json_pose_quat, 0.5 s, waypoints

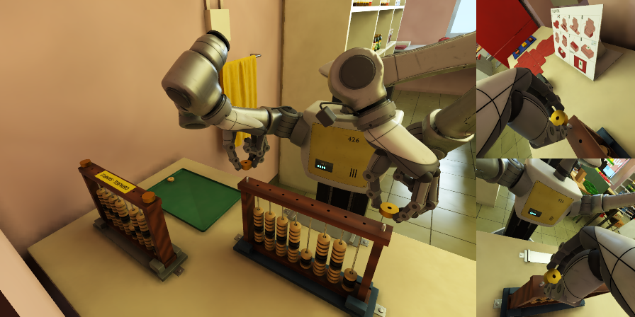R 535 -120 280, 0 0 -100, -86 50 1, 21, tips 15 30 134, 26 67 136, 7 68 135, -11 46 60. L 539 182 280, 0 0 -100, -20 -98 0, 21, tips 15 -30 134, 25 -67 136, 6 -68 135, -11 -46 60. Base. Camera 947 169 577, -69 -52 -49, -58 82 -6
{"right": {"position": [0.535, -0.120, 0.280], "rotation": [0.001, 0.498, -0.867, -0.002], "gripper": 0.021, "thumb": [0.015, 0.030, 0.134], "index": [0.026, 0.067, 0.136], "middle": [0.007, 0.068, 0.135], "ring": [-0.011, 0.046, 0.060]}, "left": {"position": [0.539, 0.182, 0.280], "rotation": [0.001, 0.995, -0.101, -0.001], "gripper": 0.021, "thumb": [0.015, -0.030, 0.134], "index": [0.025, -0.067, 0.136], "middle": [0.006, -0.068, 0.135], "ring": [-0.011, -0.046, 0.060]}, "base": [0.000, 0.000, 0.000]}

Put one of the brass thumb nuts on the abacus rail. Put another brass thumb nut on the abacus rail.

{"right": {"position": [0.536, -0.119, 0.264], "gripper": 0.006, "thumb": [0.016, 0.042, 0.131], "index": [0.024, 0.059, 0.134], "middle": [0.007, 0.063, 0.133], "ring": [-0.011, 0.046, 0.061]}, "left": {"position": [0.538, 0.182, 0.263], "gripper": 0.006, "thumb": [0.014, -0.041, 0.131], "index": [0.024, -0.061, 0.134], "middle": [0.006, -0.062, 0.133]}}
